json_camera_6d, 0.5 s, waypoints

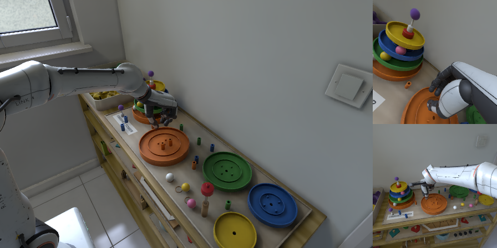R -112 -5 933, -2 79 61, 72 -42 55, 20, tips 21 46 176, 34 87 178, 9 87 178, -14 57 94, -31 56 84. Base. Camera 663, 2 -79 -61
{"arm": {"position": [-0.112, -0.005, 0.933], "rotation": [-0.693, -0.451, 0.563, 0.721, -0.416, 0.554], "gripper": 0.020, "thumb": [0.021, 0.046, 0.176], "index": [0.034, 0.087, 0.178], "middle": [0.009, 0.087, 0.178], "ring": [-0.014, 0.057, 0.094], "little": [-0.031, 0.056, 0.084]}, "base": [0.000, 0.000, 0.000]}

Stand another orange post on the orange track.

{"arm": {"position": [-0.148, -0.028, 0.985], "rotation": [-0.173, -0.605, 0.777, 0.985, -0.092, 0.148], "gripper": 0.020, "thumb": [0.021, 0.045, 0.176], "index": [0.034, 0.087, 0.178], "middle": [0.009, 0.087, 0.178], "ring": [-0.014, 0.058, 0.094], "little": [-0.030, 0.056, 0.085]}, "base": [0.000, 0.000, 0.000]}
